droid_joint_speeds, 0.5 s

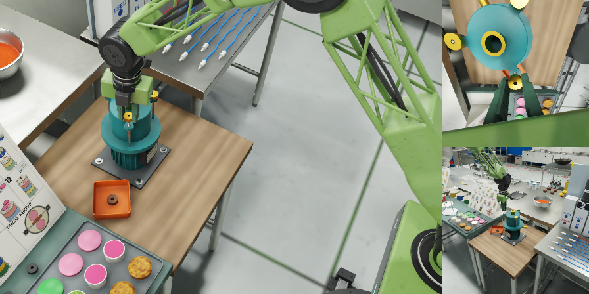R joints -4 41 97 0 42 -104, 885 61 255, -1 0 -100, -95 -30 0, 23. Torso joints 681. Base. Camera 417 723 1190, 19 -59 -78, -88 -45 12

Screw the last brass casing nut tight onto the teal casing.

[0.00, 0.01, 0.00, -0.01, -0.01, -0.05, 1.00, 0.000, 0.000, 0.000, 0.000]
